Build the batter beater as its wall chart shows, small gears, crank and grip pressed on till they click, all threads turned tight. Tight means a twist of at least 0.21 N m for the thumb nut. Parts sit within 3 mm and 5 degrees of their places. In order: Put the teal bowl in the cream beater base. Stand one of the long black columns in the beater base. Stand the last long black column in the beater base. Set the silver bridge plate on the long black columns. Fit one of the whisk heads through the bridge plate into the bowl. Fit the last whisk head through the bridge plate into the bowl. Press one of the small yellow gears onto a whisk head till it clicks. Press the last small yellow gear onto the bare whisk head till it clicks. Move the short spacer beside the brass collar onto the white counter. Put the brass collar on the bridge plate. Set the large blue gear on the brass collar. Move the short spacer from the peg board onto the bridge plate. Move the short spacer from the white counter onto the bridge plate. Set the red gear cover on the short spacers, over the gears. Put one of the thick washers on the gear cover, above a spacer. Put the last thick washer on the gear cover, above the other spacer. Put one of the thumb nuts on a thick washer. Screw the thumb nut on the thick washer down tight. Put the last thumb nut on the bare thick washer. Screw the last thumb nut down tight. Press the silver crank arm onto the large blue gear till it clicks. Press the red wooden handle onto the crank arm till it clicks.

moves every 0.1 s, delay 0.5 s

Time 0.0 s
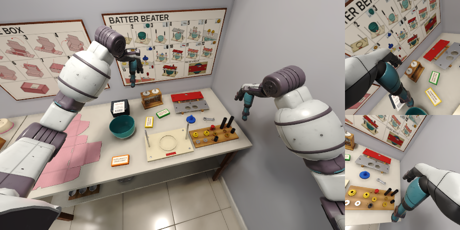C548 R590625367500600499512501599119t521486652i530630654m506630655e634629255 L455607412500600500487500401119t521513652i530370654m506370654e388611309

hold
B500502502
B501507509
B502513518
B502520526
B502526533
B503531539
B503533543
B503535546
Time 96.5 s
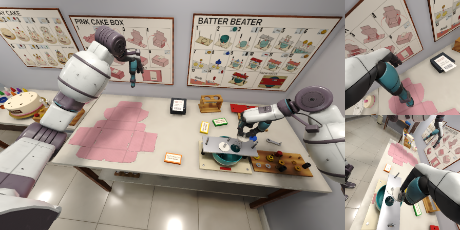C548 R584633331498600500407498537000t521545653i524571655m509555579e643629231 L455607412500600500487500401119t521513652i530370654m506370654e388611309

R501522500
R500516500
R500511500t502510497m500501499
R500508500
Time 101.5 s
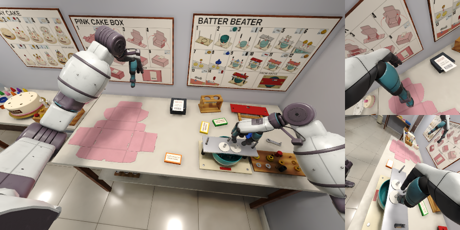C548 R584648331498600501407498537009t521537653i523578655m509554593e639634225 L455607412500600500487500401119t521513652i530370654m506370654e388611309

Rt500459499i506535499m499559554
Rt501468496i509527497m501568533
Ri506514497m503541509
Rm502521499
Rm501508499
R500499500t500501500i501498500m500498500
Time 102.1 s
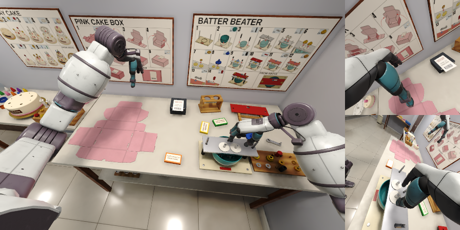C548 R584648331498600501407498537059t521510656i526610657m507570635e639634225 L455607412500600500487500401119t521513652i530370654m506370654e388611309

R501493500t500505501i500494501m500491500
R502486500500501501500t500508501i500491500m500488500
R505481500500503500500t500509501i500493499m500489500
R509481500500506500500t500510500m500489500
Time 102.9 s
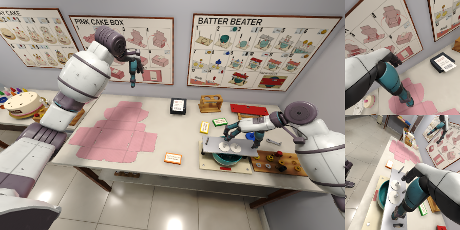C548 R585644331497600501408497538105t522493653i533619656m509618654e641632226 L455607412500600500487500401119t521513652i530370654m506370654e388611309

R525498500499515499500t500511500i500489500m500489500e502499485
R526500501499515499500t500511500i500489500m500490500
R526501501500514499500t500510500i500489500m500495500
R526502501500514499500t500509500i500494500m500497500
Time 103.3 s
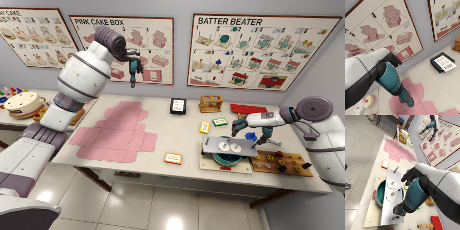C548 R592637331498600501413497550081t522506653i533611655m509604654e644629223 L455607412500600500487500401119t521513652i530370654m506370654e388611309

R526502500500515499500t500501500i500499500m500497500
R526505500500515499500i500498500m500499500
R525509501500514499500t500501500i500496500
R523513501500514499500t500501500i500499500m501500500
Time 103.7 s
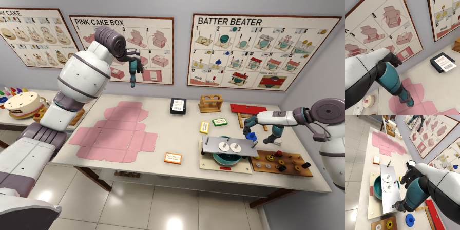C548 R603637332498600501426498567054t522520653i533597655m509591654e645629217 L455607412500600500487500401119t521513652i530370654m506370654e388611309

R521518501500512499500t500507499i500498499m500497499e492509487
R518523500500510499500t500502500i501499500m500501500
R514527500500508499500t500503500i500497500m500499500
R510529500500506499500t500506500i500496500m500498500
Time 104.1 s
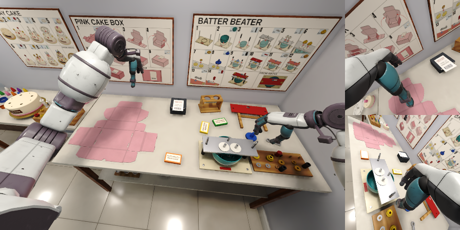C548 R614638332499600500442499581047t522523653i533592655m509588654e645629211 L455607412500600500487500401119t521513652i530370654m506370654e388611309

R505531500t499500500i500499500m500501500
R502533500i500501500
R501533501t500497500
R500532500e488511494
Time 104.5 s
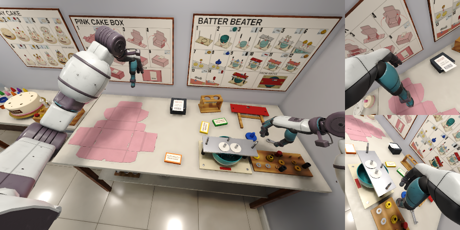C548 R622646332500600500456500590041t522527653i534589655m509588654e641633205 L455607412500600500487500401119t521513652i530370654m506370654e388611309

R500529500
R499527500
R500523500
R500520500500501500500
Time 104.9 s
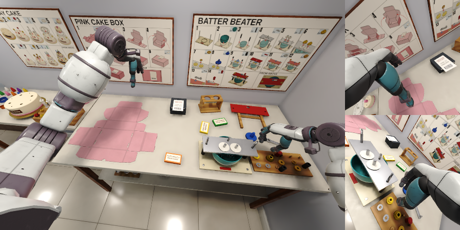C548 R624660332500600500460500591040t521528653i534588655m509589654e637636202 L455607412500600500487500401119t521513652i530370654m506370654e388611309

R500516500
R500512500
R500508500
R500506500
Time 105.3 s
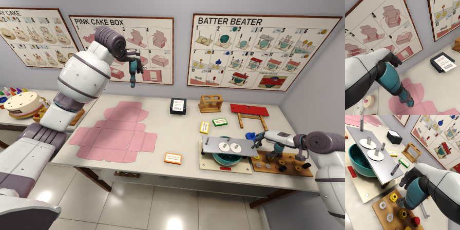C548 R624672332500600500460500591041t521528653i533588655m509589654e633640200 L455607412500600500487500401119t521513652i530370654m506370654e388611309

hold
hold
hold
hold
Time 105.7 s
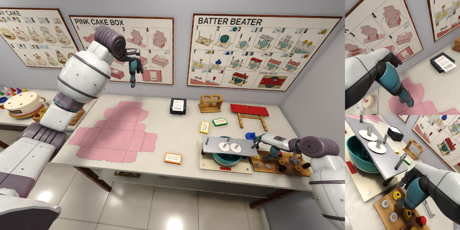C548 R624678332500600500460500592041t522528653i533588655m509589654e632641199 L455607412500600500487500401119t521513652i530370654m506370654e388611309

hold
hold
hold
R500508500
R499515500
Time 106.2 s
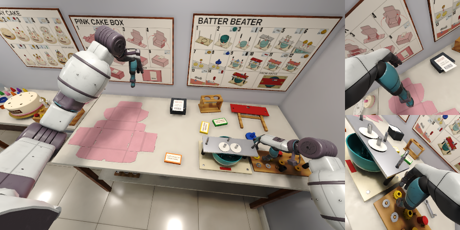C548 R624679332500600500460500592041t522528653i533588655m509589654e631641199 L455607412500600500487500401119t521513652i530370654m506370654e388611309

R499518500
R500516501
R500513500e494505500
R500509500e494504500
R500504500
hold
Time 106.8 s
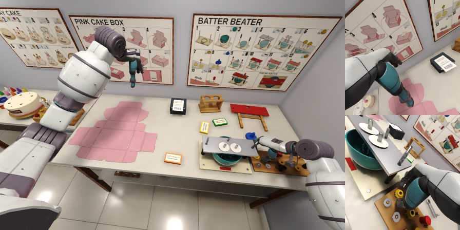C548 R624684332500600500460500592041t522528653i533588655m509589654e630642199 L455607412500600500487500401119t521513652i530370654m506370654e388611309

R500503499500499500500
hold
hold
R500502500t499499500
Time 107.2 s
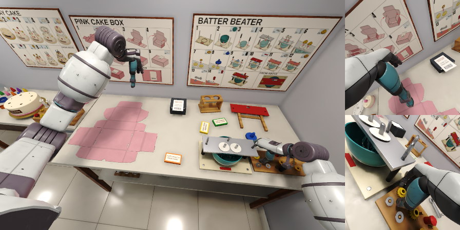C548 R624688333500600500460500592041t522527653i533588655m509589654e628644199 L455607412500600500487500401119t521513652i530370654m506370654e388611309

R500501500t499501500i500499500m500499500
Rt500504500i500495500m500496500
hold
Rt500504500i500495500m500496500
Rt500504500i500495500m500496500
R500501500i500495500m500496500
Rt500504500i500495500m500496500
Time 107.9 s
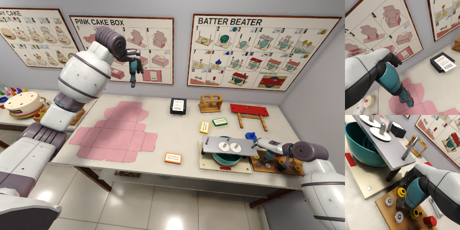C548 R624688333500600500460500591040t522528653i533588655m509589654e629644199 L455607412500600500487500401119t521513652i530370654m506370654e388611309

Rt500504500i500495500m500496500
Rt500499500i500499500m500496500
Rt500501500i500498500m501500500
Rt500507499i500496499m500499499
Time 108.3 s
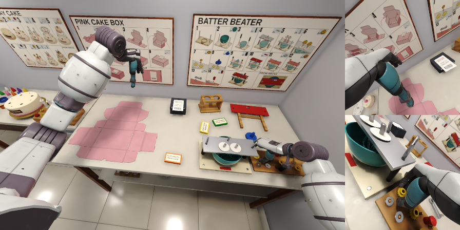C548 R624688333500600500460500591031t522531653i533582655m509583654e629644199 L455607412500600500487500401119t521513652i530370654m506370654e388611309

Rt501513497i499494498m500496498
Rt501516496i499492498m499494498
R500501500i499493498
Ri499492498m499494498
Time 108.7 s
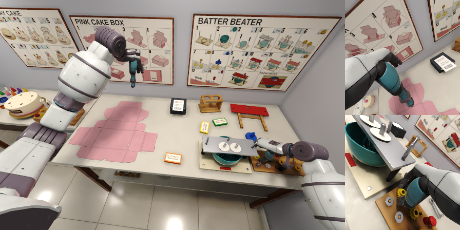C548 R624688333500600500460500591027t522532653i534579655m509579655e629644199 L455607412500600500487500401119t521513652i530370654m506370654e388611309

hold
hold
R500492500
R500480500
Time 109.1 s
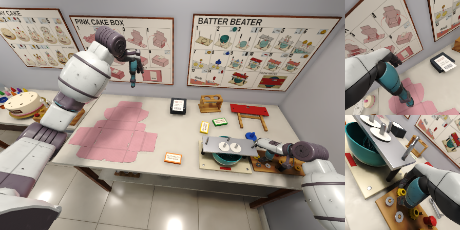C548 R624688333500600500459500591025t521534653i534579655m509579654e629644199 L455607412500600500487500401119t521513652i530370654m506370654e388611309

R500464500
R500454500
R499447500e515489508
R499445500e515488510
R499445500e516486512
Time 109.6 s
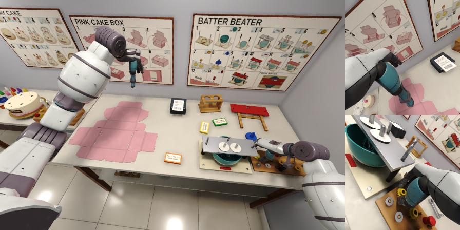C548 R624684332500600500460500591024t521534653i534579655m508579654e630643199 L455607412500600500487500401119t521513652i530370654m506370654e388611309

R498443501
R490447500499499501500
R479452499499497501500
R465463500500495500500
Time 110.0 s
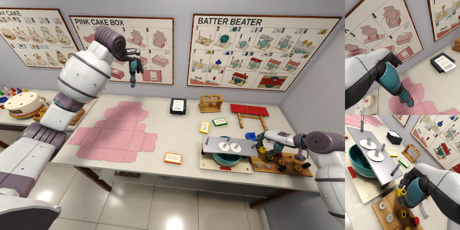C548 R624663332500600500460500591024t521534653i534579655m508579654e636638201 L455607412500600500487500401119t521513652i530370654m506370654e388611309

R453477500500493500500e500501521
R446490500500492500500
R443497500500492501500t503514497i498491498m500494498
R443499500500492501500
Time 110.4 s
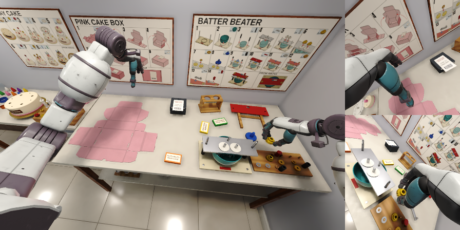C548 R619641332500600500458500591024t521534653i534579655m508579654e643631208 L455607412500600500487500401119t521513652i530370654m506370654e388611309

R444501500500492501500e486512524
R447506500500493501500e482515522
R451512500500493501500e481516517
R464520499500495501500
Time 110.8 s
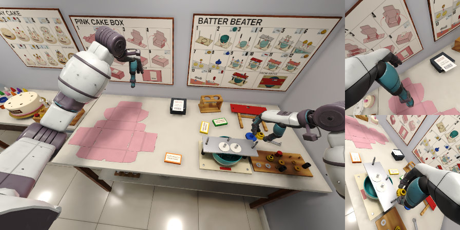C548 R598634332501600500449500586024t521534653i534579655m508579654e642632216 L455607412500600500487500401119t521513652i530370654m506370654e388611309

R479526500500497501500
R492525499
R498519499
R500513500
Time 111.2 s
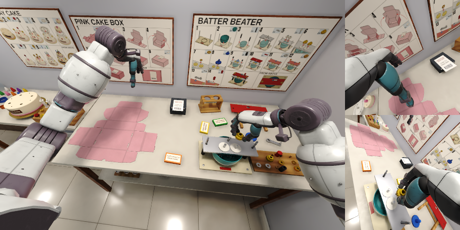C548 R576636332501600500440500580024t522534653i533579655m509579654e636638225 L455607412500600500487500401119t521513652i530370654m506370654e388611309

R500509501
hold
R500502500
hold
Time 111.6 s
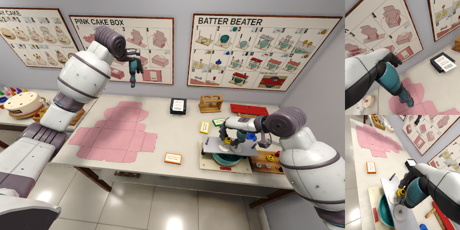C548 R570646332500600500438500578024t522534653i533579655m509579654e632641223 L455607412500600500487500401119t521513652i530370654m506370654e388611309

hold
hold
hold
hold
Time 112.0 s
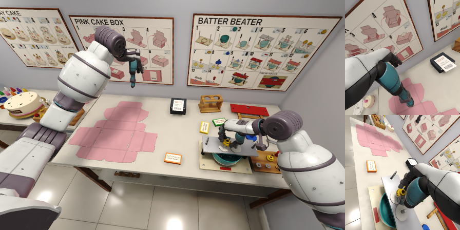C548 R570648332500600500438500578024t522534653i533579655m509579654e632642221 L455607412500600500487500401119t521513652i530370654m506370654e388611309

R500503501499500501500
R500507501498500502500
R500508501
R500508500
R500507500
R500506500t501515496i499491497
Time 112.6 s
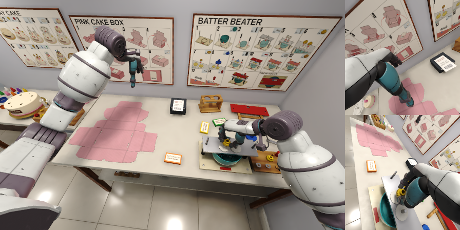C548 R570649332499600500438500578024t522534653i533579655m509579654e632642221 L455607412500600500487500401119t521513652i530370654m506370654e388611309

hold
hold
hold
R500503500t503524493i498487496m500490497
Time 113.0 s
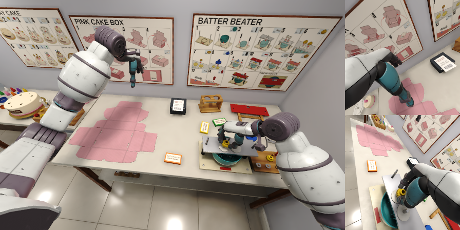C548 R570652332498600498438500578024t522534653i533579655m509579654e631642220 L455607412500600500487500401119t521513652i530370654m506370654e388611309

R500507500t504536487i497481493m499485494
R500509500t505538486i497480493m499484493
R500508500i497479492m499483492
R500508500
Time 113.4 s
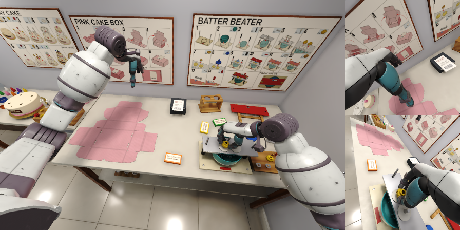C548 R570653332498600498438500578024t521534653i534578655m509579654e631643220 L455607412500600500487500401119t521513652i530370654m506370654e388611309

R500508500t505538485e496503497
R500509500e495504497
R500510499
R500512500
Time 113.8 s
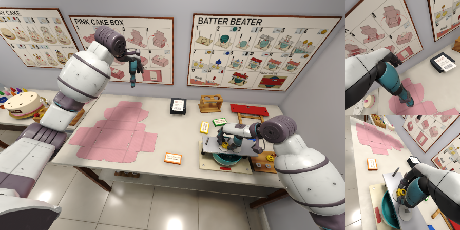C548 R570656332498600498438500578022t521535653i534578655m508578654e630643219 L455607412500600500487500401119t521513652i530370654m506370654e388611309

R501513500
R501513500
hold
hold
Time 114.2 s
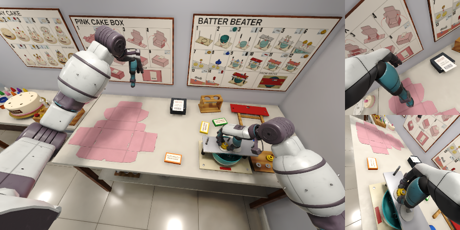C548 R570658333498600499438499578022t521535653i534577654m508578654e629644218 L455607412500600500487500401119t521513652i530370654m506370654e388611310

hold
hold
R501510500
R501506500
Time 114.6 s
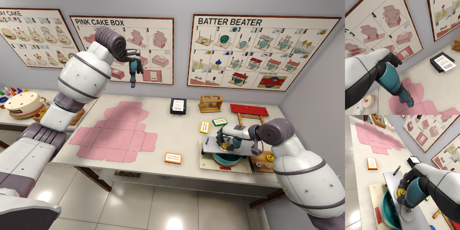C548 R570658333497600500438498578022t521535653i534577654m508578653e629644218 L455608412500600500487500401119t521513652i530370654m506370654e388611310

R500503500
R500499500
R500497500
R500496500
R500497500
hold
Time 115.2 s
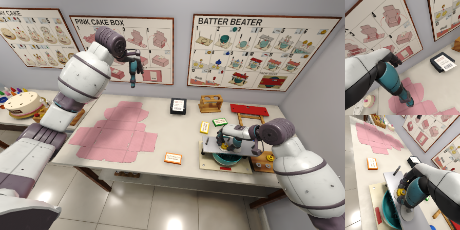C548 R570658332497600499438499578022t521535653i534577654m508578653e629644218 L455607411500600500487500401119t521513652i530370654m506370654e388611309

hold
hold
hold
Rt505534487i496481493m499482492
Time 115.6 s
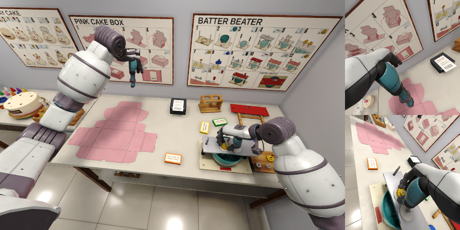C548 R570656332498600499438500578022t521535653i534577654m508578654e630643218 L455607411500600500487500401119t521513652i530370654m506370654e388611309

hold
hold
hold
R500504500
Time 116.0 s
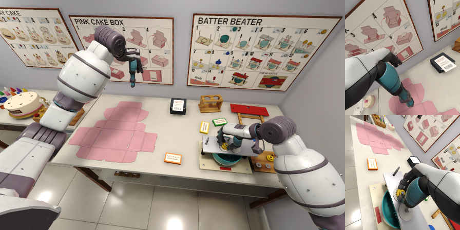C548 R570656332498600499438500578017t521539652i534576654m508577654e630643219 L455607412500600500487500401119t521513652i530370654m506370654e388611309

R500505500t504526491i498484495m500486494
R500505500t501509498i499494499m500495499
Rt500499500i499500500m500501500
Ri499500499
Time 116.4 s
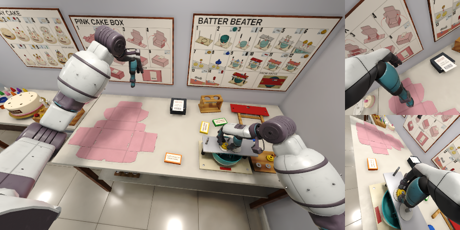C548 R570656332498600498438500578017t520539652i533576655m507577654e630643219 L455607412500600500487500401119t521513652i530370654m506370654e388611309

Rt500499500i500501499m500501499
R501504500t500498500
Rt500496501i500502500m500503500
Rt500491501i500507500m500507500
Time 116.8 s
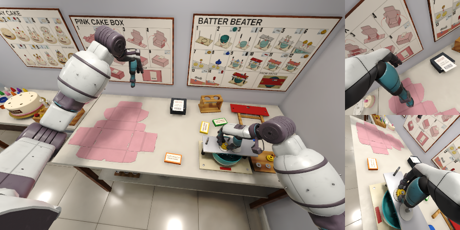C548 R570656332498600498438500578019t521539652i533577655m507578655e630643219 L455607412500600500487500401119t521513652i530370654m506370654e388611309

Rt501487501i500511500m501510500
Rt501487501i500508500m501506500
Rt501496501i500503500m501502500
Rt500501500m501500500
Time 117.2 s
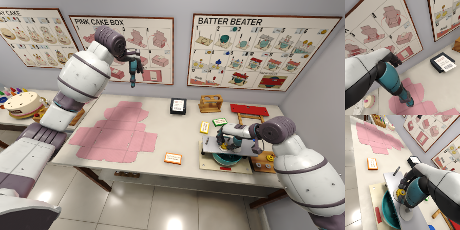C548 R570656332498600498438500578021t521538652i534580655m507580654e630643219 L455607412500600500487500401119t521513652i530370654m506370654e388611309

Rt500503500i500499500
hold
hold
R500492500
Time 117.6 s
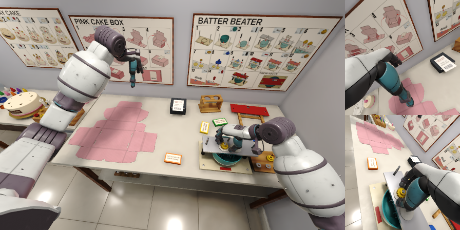C548 R570657332498600498438500578044t521524653i533589655m508588654e630644218 L455607411500600500487500401119t521513652i530370654m506370654e388611309

R500482500
R501474500
R504471500499501500500e505494514
R510470500499502500500
R518473499500504500500
